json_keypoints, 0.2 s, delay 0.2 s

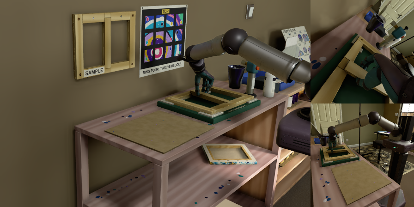R 688 -258 55, 1 4 -100, -9 -100 -4, 30, tips 15 23 124, 23 68 125, 6 68 125, -10 40 59, -21 40 53. Base. Camera -258 1336 584, 58 -75 -31, -78 -62 3
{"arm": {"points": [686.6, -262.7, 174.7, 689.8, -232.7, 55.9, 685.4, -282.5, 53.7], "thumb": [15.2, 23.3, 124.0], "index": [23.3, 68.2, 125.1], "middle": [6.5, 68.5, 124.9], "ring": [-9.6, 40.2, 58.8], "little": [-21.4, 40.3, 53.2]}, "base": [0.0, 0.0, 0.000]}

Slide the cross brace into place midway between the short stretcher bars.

{"arm": {"points": [685.9, -269.9, 170.1, 688.7, -245.6, 51.2, 684.9, -280.8, 49.2], "thumb": [17.3, 46.6, 117.1], "index": [21.9, 56.6, 122.0], "middle": [6.0, 56.9, 121.0], "ring": [-9.6, 41.7, 55.9], "little": [-21.5, 41.7, 50.6]}}
